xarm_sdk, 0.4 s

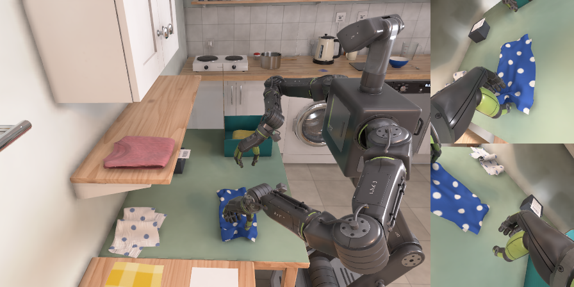R 387 -135 920, 1 0 -100, 99 16 1, 36, tips 15 22 124, 21 72 126, 4 72 125, -12 72 121, -27 74 109. L 420 165 883, -1 1 -100, -56 83 1, 36, tips 15 -21 124, 21 -72 125, 4 -72 125, -12 -72 121, -28 -75 109. Base. Camera 463 883 1625, 5 -86 -51, -100 -4 -3
right.set_servo_cartesian([386.6, -135.1, 919.8, 179.7, 0.2, 99.3])
right.set_gripper_position(314)
right.move_thumb(15.1, 21.6, 124.4)
right.move_index(20.9, 72.2, 125.7)
right.move_middle(4.0, 71.9, 125.4)
right.move_ring(-12.3, 72.4, 121.2)
right.move_little(-27.2, 74.2, 109.1)
left.set_servo_cartesian([419.6, 164.8, 882.8, 179.4, -0.3, -145.7])
left.set_gripper_position(317)
left.move_thumb(15.1, -21.3, 124.3)
left.move_index(21.0, -72.1, 125.3)
left.move_middle(3.8, -72.1, 125.3)
left.move_ring(-12.3, -72.3, 121.4)
left.move_little(-27.8, -74.7, 109.3)
base.move(0.0, 0.0, 0.0)

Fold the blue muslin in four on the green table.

right.set_servo_cartesian([386.7, -135.1, 920.0, 179.6, 0.2, 99.3])
right.set_gripper_position(312)
right.move_thumb(15.1, 21.7, 124.4)
right.move_index(20.9, 71.7, 125.4)
right.move_middle(4.0, 71.8, 125.6)
right.move_ring(-12.3, 72.6, 121.2)
right.move_little(-27.1, 74.3, 109.1)
left.set_servo_cartesian([414.2, 164.8, 885.6, 179.3, -0.4, -129.5])
left.move_thumb(15.1, -21.4, 124.3)
left.move_index(21.0, -72.8, 125.7)
left.move_middle(4.0, -72.0, 125.2)
left.move_ring(-12.7, -71.9, 122.1)
left.move_little(-27.9, -74.8, 109.3)
base.move(-0.1, -0.1, 0.0)
